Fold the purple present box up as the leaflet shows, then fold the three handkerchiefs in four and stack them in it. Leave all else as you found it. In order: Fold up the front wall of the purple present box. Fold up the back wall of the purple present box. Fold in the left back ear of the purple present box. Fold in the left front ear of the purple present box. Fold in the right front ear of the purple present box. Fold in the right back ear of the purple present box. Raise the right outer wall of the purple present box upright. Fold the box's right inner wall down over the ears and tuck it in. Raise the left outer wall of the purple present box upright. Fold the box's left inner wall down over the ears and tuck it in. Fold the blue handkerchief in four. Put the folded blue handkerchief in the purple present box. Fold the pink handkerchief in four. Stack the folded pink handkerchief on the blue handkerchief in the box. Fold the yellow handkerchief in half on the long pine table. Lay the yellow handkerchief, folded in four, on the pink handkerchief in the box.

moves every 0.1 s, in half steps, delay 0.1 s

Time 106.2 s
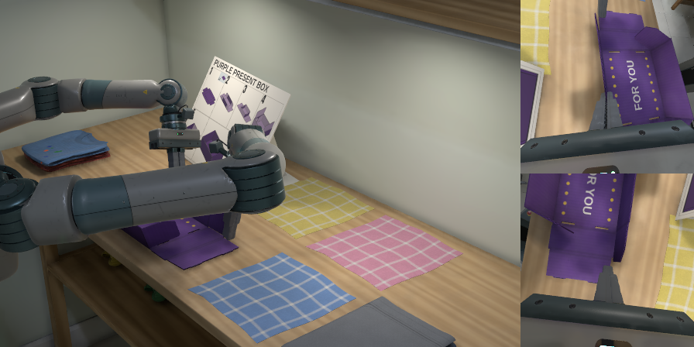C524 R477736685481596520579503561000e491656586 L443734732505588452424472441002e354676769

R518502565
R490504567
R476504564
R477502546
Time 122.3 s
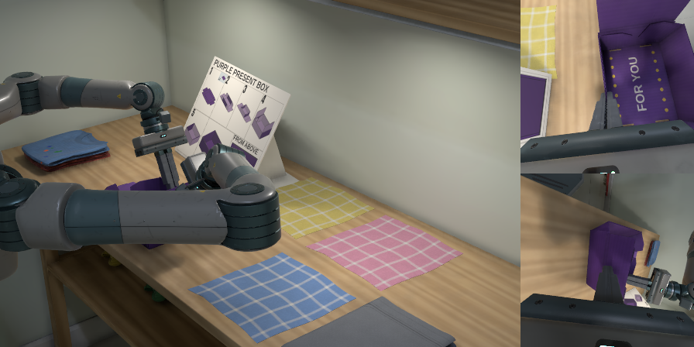C524 R447719691456566561461425553010e490663566 L441734731524591466421498439002e342674774

R488502507
R488508507500500500511
R488514507
R486518507500500500518
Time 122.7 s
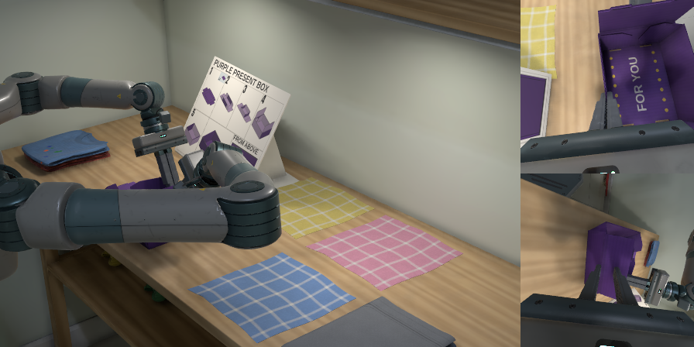C524 R446718691456566561461425553029e490663567 L441734731524591466421498439002e342674774

R485520509
R483516511500500500503
R483518511498498498500
R485518509496498496504
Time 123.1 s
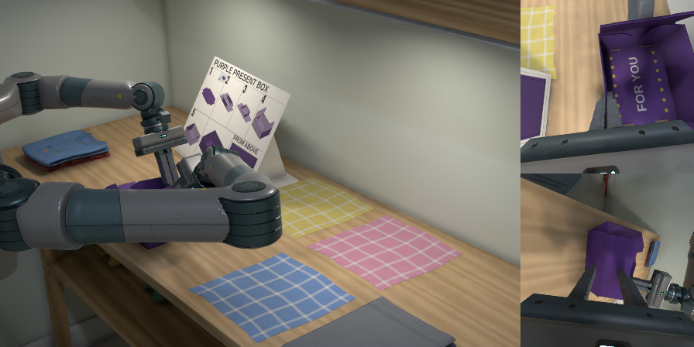C524 R444721693456566561461425553050e490663569 L441734731523591466420498440002e342674774

R486520507494498494500
R488520507489500493500
R490522505485500491500
R490522505481500487503e504466554
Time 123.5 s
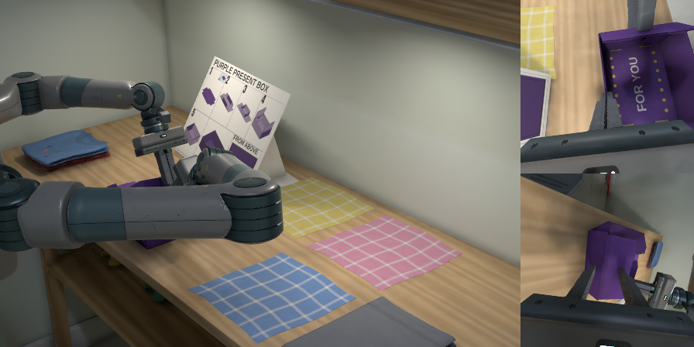C524 R443723694457568559460426554055e491663573 L441734731523591466420498440002e342674774

R492522505479500485500e502460560
R492520505479500483500
R494520502479498483500
R496518502479498485500
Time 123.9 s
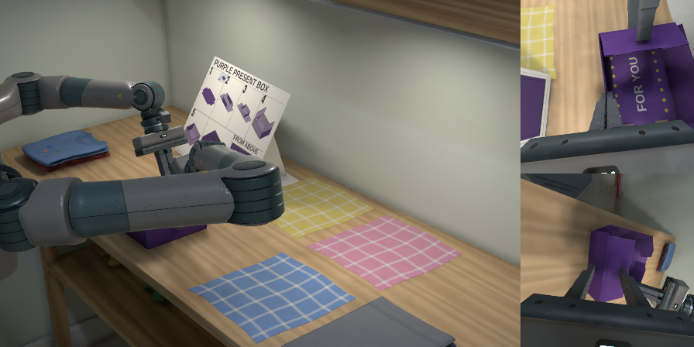C524 R442726695462576553455435561058e491657580 L441734731523591466420498440002e342674774

R496516502481500487500
R496514502483500489500
hold
R498508498494500494500
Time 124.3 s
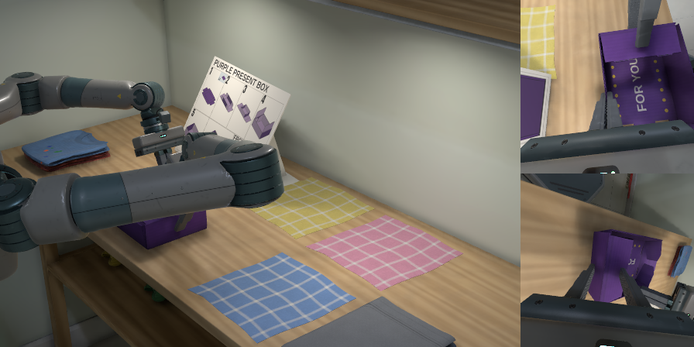C524 R442728695466582546451443566058e491653587 L441734731523591466420498440002e342674774

R498506498
hold
hold
R498504498
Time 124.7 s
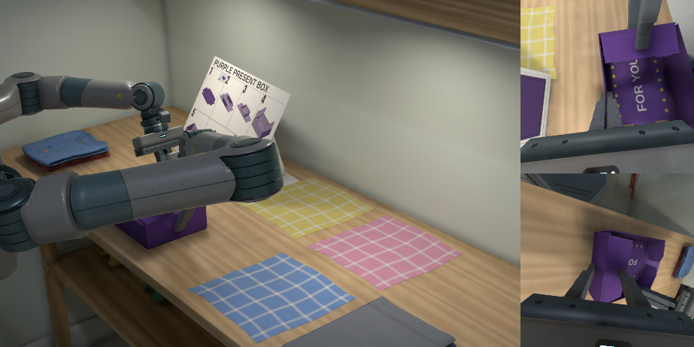C524 R442728696469584543450446568058e491651589 L441734731524591466420498440002e342674774

R498506498496500496500
R498508500492500495500
R498512500485500491496
R498516500481500487500
R500518498477500484497
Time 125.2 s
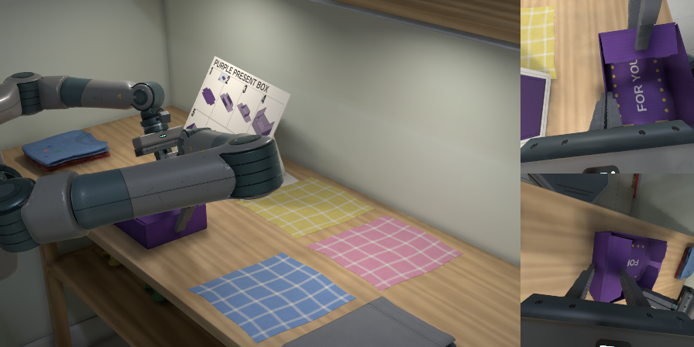C524 R442729696470586542449448569057e491650591 L441734731524591466420498440002e342674774

R500516496475500482500e487460571
R502514496475500482494
R502512494475500480500
R502512494475500480494
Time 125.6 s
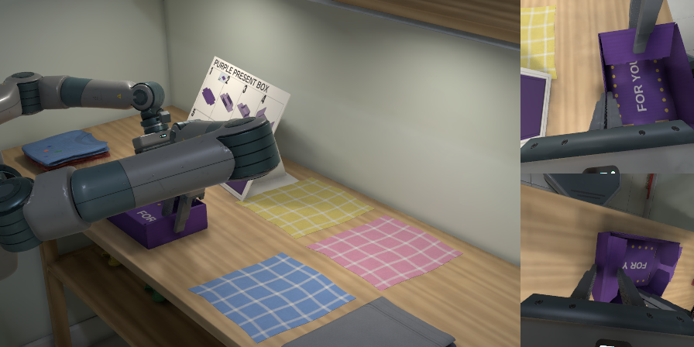C524 R442731696478593530445463575046e489645600 L441734731524591466420498439002e342674774

R503512492473500480500
R503510492473500482493
R505510490475500482500
R503508492479500483493
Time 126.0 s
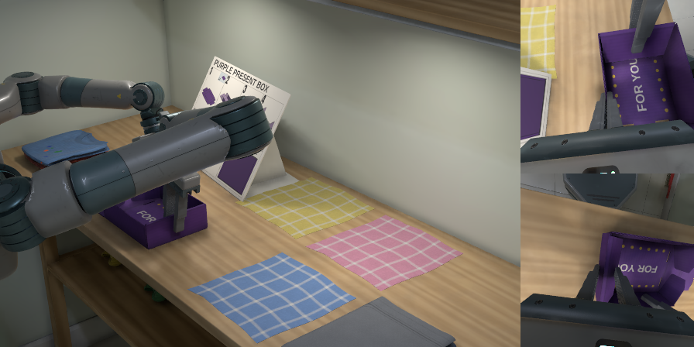C524 R442733695488598517442479579034e486639611 L441734731524591466421498439002e342674774

R505508490481500485500
R503506492483500489494
R505506492485500491500e482486537
R503506492487500491494e484488533
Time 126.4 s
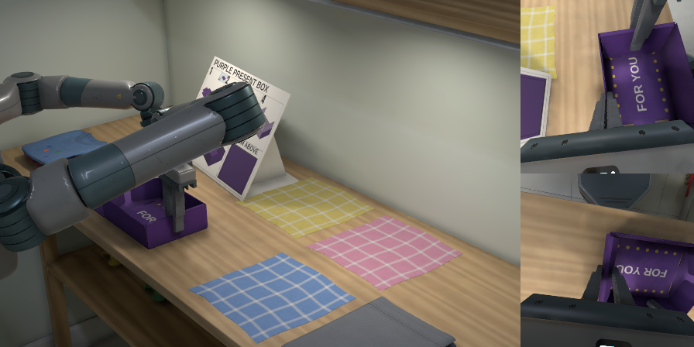C524 R443734694496600506440493580023e482636619 L441734731524591466421498439002e342674774

R505506492489502491500
R505506490489502493490
R505508490
R505508490494502496490
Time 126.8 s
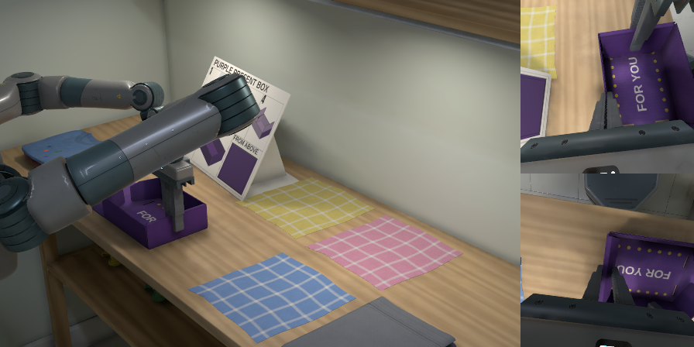C524 R443734694500600501440499580022e480633624 L441734731524591466421498439002e342674774

hold
hold
hold
hold
